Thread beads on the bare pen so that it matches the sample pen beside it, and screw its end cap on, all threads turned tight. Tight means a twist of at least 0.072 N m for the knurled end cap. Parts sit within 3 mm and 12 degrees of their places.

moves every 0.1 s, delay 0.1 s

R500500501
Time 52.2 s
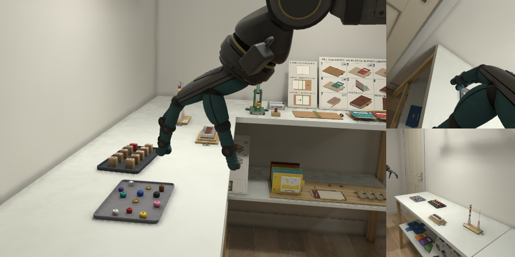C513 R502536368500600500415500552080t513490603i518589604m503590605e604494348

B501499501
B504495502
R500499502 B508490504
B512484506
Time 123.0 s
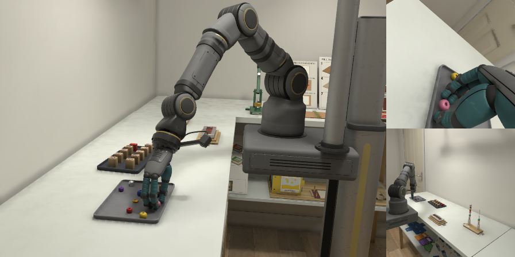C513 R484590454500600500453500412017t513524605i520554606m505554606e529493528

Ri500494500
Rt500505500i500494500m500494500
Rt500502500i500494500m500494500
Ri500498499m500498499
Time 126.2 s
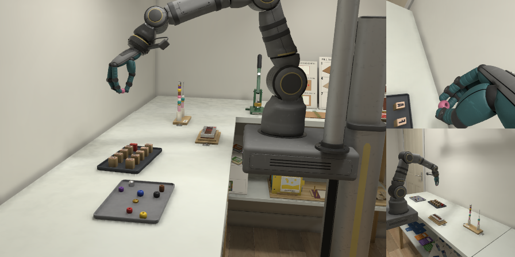C513 R450540536501600500410500456008t513528604i520549606m505550605e547473556

R479500577500515500500
R484500578500516500500
R489500578500516500500
R495500580501516501500
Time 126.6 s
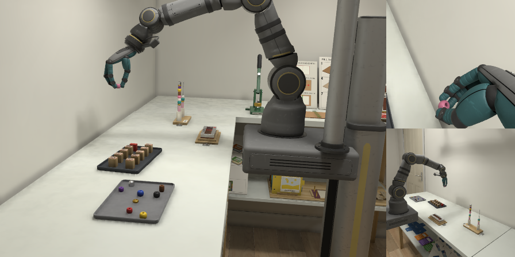C513 R444540563501600499404501474008t513528604i520549606m505550605e543474560

R500500580501515501500
R505500580500515500500
R509500579500515500500e495504513
R514500578500515500500
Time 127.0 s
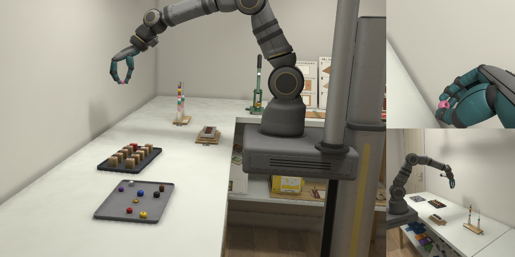C513 R444540585501600499401500488008t513528604i520549606m505550605e542476565

R518499577501514500500
R523500576501514500500
R526500575500514500500
R529500574500514500500
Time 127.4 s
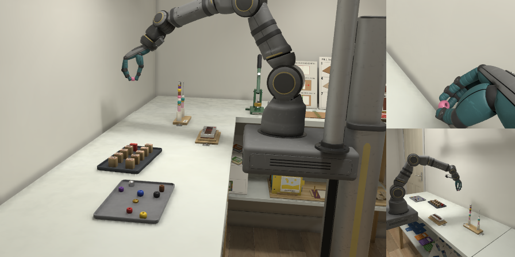C513 R451540610500600500400500504008t513528604i520549606m505550605e541477570

R532500573500513500500
R535500572501513500500
R537500571501513500500t500503500
R538500569501513500500
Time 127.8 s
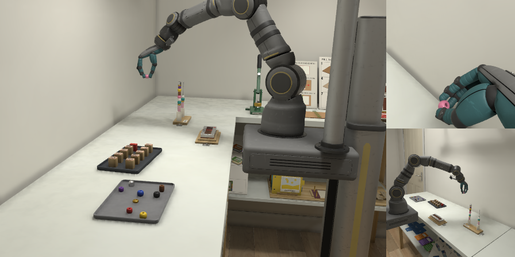C513 R461540633500600500402500518009t513528604i520549606m505550605e542478577

R538500569500514500500
R539500569500514500500
R539500569500514500500
R539500569500513500500
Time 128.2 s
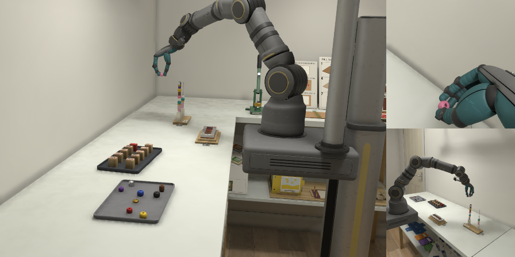C513 R473540655500600499405500533009t512527605i520549606m505550605e542482585

R539500569501513500500
R538500568501513500500
R537501565501513500500
R530505554500511500500
